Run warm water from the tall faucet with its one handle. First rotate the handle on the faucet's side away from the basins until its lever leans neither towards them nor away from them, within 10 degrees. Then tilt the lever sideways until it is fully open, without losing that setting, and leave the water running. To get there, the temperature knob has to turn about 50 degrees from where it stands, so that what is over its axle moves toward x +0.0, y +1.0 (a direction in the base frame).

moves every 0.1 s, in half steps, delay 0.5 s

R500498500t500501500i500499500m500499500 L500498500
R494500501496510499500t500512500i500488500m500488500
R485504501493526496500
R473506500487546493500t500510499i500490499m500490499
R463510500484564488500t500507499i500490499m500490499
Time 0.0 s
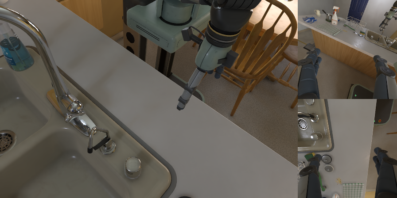C553 R537599336500600499567500575126t500425646i512574647m488574647e537548359 L675595420458540418409479536126t500575645i512426647m488426647e679576481

R453512498481578485500t500506500i500489500m500489500
R448514496479590483500t500506500i500488500m500488500
R446516496478596481500t500506500i500488500m500488500
R444516496478600479500t500507500i500488500m500488500
R444516496479602477500t500508500i500488500m500488500
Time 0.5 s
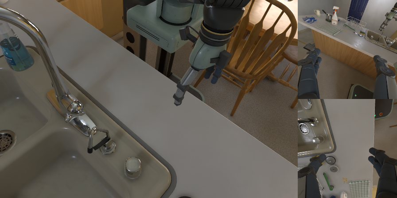C553 R534600336503600493581502559103t500439645i512559647m488559647e533550362 L675595420458540418409479536126t500575645i512426647m488426647e679576481

R442516495479602477500t500509500i500489500m500489500
R442516495479602475500t500509500i500495500m500495500 L502500500
R442516495477602474500t500509500i500496500m500496500
R441516497477602472500t500509500
R439516497476600470500t500502500i500497500m500497500
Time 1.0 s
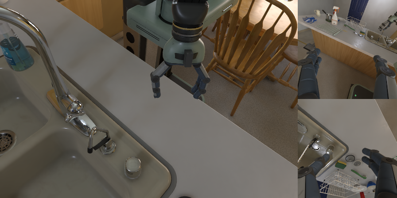C553 R522603334506597475600492494075t500449646i512541647m488541647e522555372 L675595420458540418409479536126t500575645i512426647m488426647e679576481

R439516497476600470500t500512498i500488498m500488498
R437516496476600468500t500505499i500496499m500496499
R439516497474598468500t500517497i500490498m500490498
R437516498473598467500t500499501i500506501m500506501
R436518500471598467500
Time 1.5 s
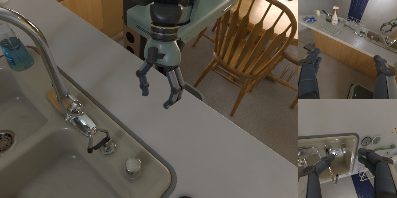C553 R508607333498590456561466429055t500461646i512533647m488533647e516562381 L675595420458540418409479536126t500575645i512426647m488426647e679576481

R436518502469598466500
R436518502467596466500
R436518502467594466500i500501500m500501500
R434516502465594465500
R434518502461594465500
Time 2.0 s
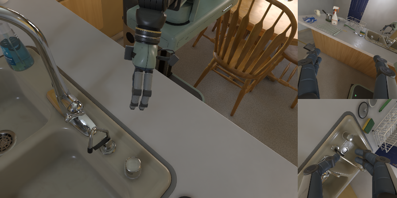C553 R496611332485583447499446416044t500469645i512530646m488530646e512568386 L675595420458540418409479536126t500575645i512426647m488426647e679576481

R434518502459594464500
R436518502456592466500
R436518502454590467500
R436518500454588469500
R440516501453582471500
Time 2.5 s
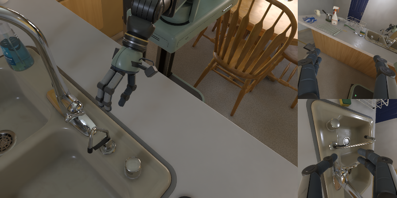C553 R481615332467576444436438454049t500466646i512533647m488533647e510575389 L675595420458540418409479536126t500575645i512426647m488426647e679576481

R447516500457572474500
R457512501462560479500
R465510500469548483500
R477506501478534489500
R487502501
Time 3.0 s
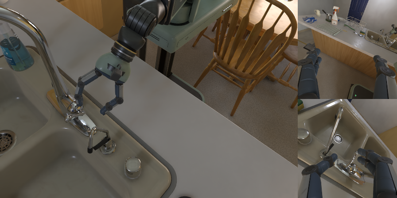C553 R467619332449568448415453522049t500466646i512533647m488533647e507582387 L675595420458540418409479536126t500575645i512426647m488426647e679576481

hold
R500498500
hold
hold
hold
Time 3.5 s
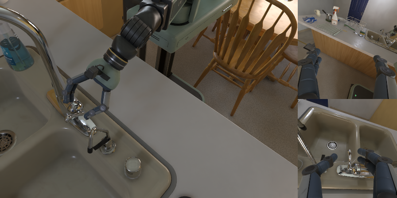C553 R460621333440564452424472558049t500466646i512533647m488533646e506585384 L675595420458540418409479536126t500575645i512426647m488426647e679576481

hold
R502496500
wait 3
R494506499t500504500i500495500m500495500
R488514497t500507498i500495499m500495499
R480526496t500504500i500496500m500496500
R477532493t500504500i500495500m500495500
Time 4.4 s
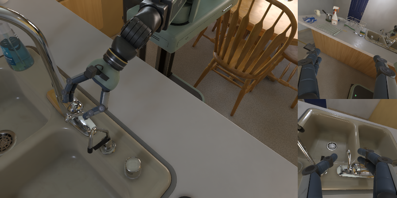C553 R460621332440564452424472558049t500466646i512533647m488533646e506585384 L675595420458540418409479536126t500575645i512426647m488426647e679576481

R475534492t500503501
R476534490t500505500i500491500m500491500
R477528493t500505500i500496500m500496500
R483524492t500510500i500491500m500491500
R489516495t500505499i500497499m500497499
R493512496t500513495i500489497m500489497
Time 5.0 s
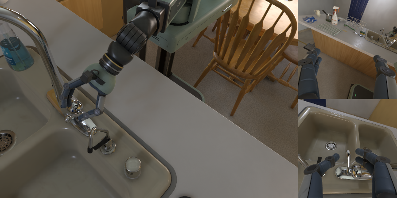C553 R456626331440564452424472558036t500473645i512526646m488526646e503589383 L675595420458540418409479536126t500575645i512426647m488426647e679576481

Rt500504500i500496500m500496500
Rt500499501
Rt500495502i500499502m500504502
Rt500504498i500497499m500497499
Rt500518493i500488495m500487495
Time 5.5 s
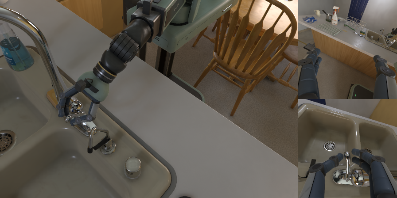C553 R452631330440564452424472558013t500485643i512515645m488515645e499593382 L675595420458540418409479536126t500575645i512426647m488426647e679576481

Rt500527486i500481491m500479491
Rt500527485i500481490m500481491
Ri500480490m500481491
R502494502500502500500t500526486
R505490505500504502500i500481491
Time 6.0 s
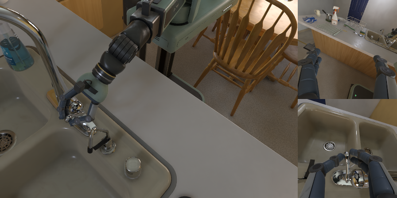C553 R452632330440564452424472558009t500486644i512512645m488512645e499593381 L675595420458540418409479536126t500575645i512426647m488426647e679576481

R508486508500506502500
R510484510497508503500
R513482515497510503500
R516480518495512503500
R520478521496514501500
R521480523494516501500
R521484523494516501500
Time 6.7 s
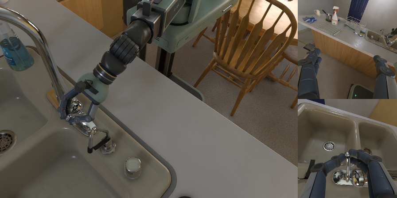C553 R453631330439564454425471560007t500487644i512511645m488512645e501593381 L675595420458540418409479536126t500575645i512426647m488426647e679576481

R521486523494516501500t500525486i500483492
R521490523494516501500
R519492523494516501500
R518494520494512499500
R514496518495510497500
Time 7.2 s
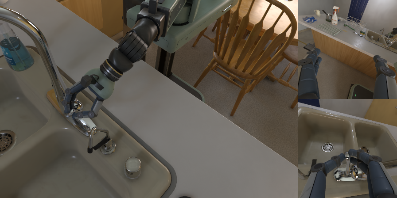C553 R455628333433561457431472567008t500487644i512511644m488512646e506592383 L675595420458540418409479536126t500575645i512426647m488426647e679576481

R511496513t500526486i500484494m500479490
hold
hold
R503498505
Rt500525486i500485494m500481491
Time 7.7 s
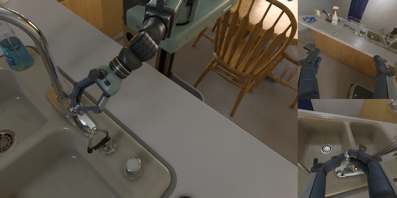C553 R459626337429558461438475575007t500486644i512510644m488512646e511592385 L675595420458540418409479536126t500575645i512426647m488426647e679576481

hold
R503498503502500500500t500524487i500487494m500482491
R506500501507498504500i500487495
R509500498512496509500t500523488m500483492
R513504495519494515500
R518506492525492518500
R521510488530490523500
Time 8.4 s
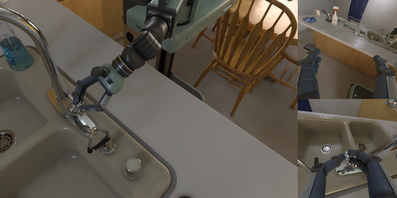C553 R460626338429558461440477576007t500486644i512510644m488511645e511592385 L675595420458540418409479536126t500575645i512426647m488426647e679576481

R521512488534490524500
R522514486537490527500t500521489i500487494m500484492
R519514488539490527500
R519516488537490525500i500486494
R517514489534490522500
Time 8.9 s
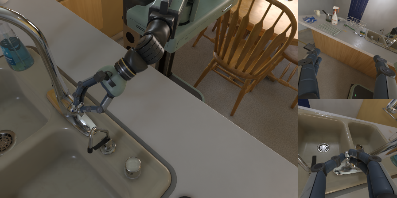C553 R461627337425556465440463571007t500487644i512511645m488511646e515594382 L675595420458540418409479536126t500575645i512426647m488426647e679576481

R514514491529492517500
R510510494524494514500
R507508495t500522489i500484494
R505504497507498504500
hold
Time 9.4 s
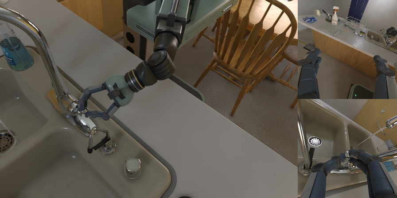C553 R464629335417549473445436554007t500487644i512512645m488511645e520600375 L675595420458540418409479536126t500575645i512426647m488426647e679576481

Rt500519490i500482493
hold
Rt500518491i500483493m500485493
Rt500515492i500485494m500487494
Rt500506497i500494498m500495498
